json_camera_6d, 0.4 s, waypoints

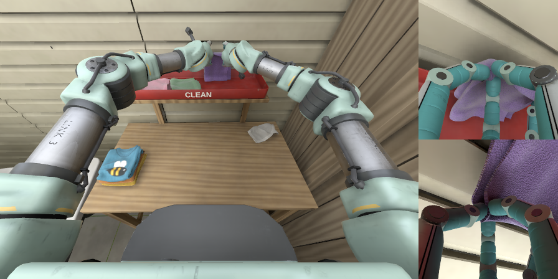R 87 -404 663, -12 -55 83, -99 6 -10, 3, tips 0 -7 141, 10 2 143, -9 5 143. L -18 -406 664, 13 -54 83, 49 -69 -53, 5, tips 0 13 144, 5 -4 141, -12 0 142. Base. Head 0 48. Camera 700, 0 -66 -75
{"right": {"position": [0.087, -0.404, 0.663], "rotation": [-0.006, 0.836, 0.549, -0.993, 0.059, -0.101], "gripper": 0.003, "thumb": [0.000, -0.007, 0.141], "index": [0.010, 0.002, 0.143], "middle": [-0.009, 0.005, 0.143]}, "left": {"position": [-0.018, -0.406, 0.664], "rotation": [-0.860, -0.477, -0.181, 0.494, -0.690, -0.529], "gripper": 0.005, "thumb": [0.000, 0.013, 0.144], "index": [0.005, -0.004, 0.141], "middle": [-0.012, 0.000, 0.142]}, "base": [0.000, 0.000, 0.000], "head": [0.000, 0.838]}

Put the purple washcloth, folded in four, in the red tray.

{"right": {"position": [0.086, -0.316, 0.625], "rotation": [-0.008, 0.995, 0.100, -0.993, 0.003, -0.116], "gripper": 0.025, "thumb": [0.000, 0.013, 0.126], "index": [-0.022, -0.012, 0.114], "middle": [0.021, -0.012, 0.115]}, "left": {"position": [-0.019, -0.317, 0.625], "rotation": [-0.861, -0.506, 0.057, 0.494, -0.857, -0.145], "gripper": 0.027, "thumb": [0.000, -0.015, 0.125], "index": [-0.022, 0.012, 0.115], "middle": [0.023, 0.013, 0.114]}, "base": [0.000, 0.000, 0.000], "head": [0.001, 0.838]}
